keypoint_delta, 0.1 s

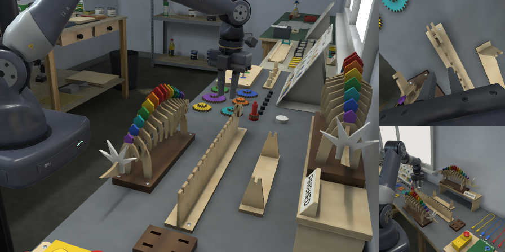R 119 337 971, 0 100 0, 83 0 -55, 27. Base. Camera 491, 2 42 91, 100 -4 0

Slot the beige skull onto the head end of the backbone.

R527509532497499495504499508 B500500500
